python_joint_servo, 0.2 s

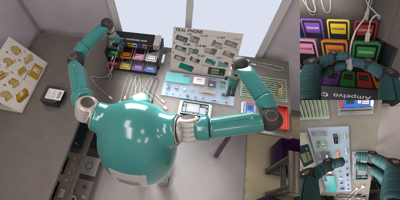R joints 48 99 -40 113 -80 86 29, 360 -428 193, -1 0 -100, -100 -1 1, 18, tips 0 -18 129, 12 17 130, -12 17 131. L joints 80 53 -64 60 -92 87 111, 594 305 139, 4 -6 -100, 3 100 -6, 6, tips 0 12 128, 12 -8 131, -12 -13 132. Torso joints 486. Base. Camera -354 -241 1348, 44 18 -88, 21 -97 -9
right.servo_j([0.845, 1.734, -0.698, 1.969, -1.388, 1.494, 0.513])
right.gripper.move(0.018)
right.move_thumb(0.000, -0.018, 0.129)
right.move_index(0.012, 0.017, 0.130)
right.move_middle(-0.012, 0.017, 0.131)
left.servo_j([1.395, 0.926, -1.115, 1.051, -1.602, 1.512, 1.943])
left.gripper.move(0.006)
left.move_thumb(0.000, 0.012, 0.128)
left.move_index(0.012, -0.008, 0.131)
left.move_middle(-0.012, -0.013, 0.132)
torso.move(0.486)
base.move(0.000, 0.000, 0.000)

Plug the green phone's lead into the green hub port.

right.servo_j([0.844, 1.734, -0.698, 1.968, -1.387, 1.493, 0.512])
right.move_thumb(0.000, -0.019, 0.129)
left.servo_j([1.402, 0.904, -1.119, 1.010, -1.609, 1.505, 1.920])
left.gripper.move(0.000)
left.move_thumb(0.000, 0.000, 0.121)
left.move_index(0.012, 0.004, 0.124)
left.move_middle(-0.012, -0.002, 0.125)
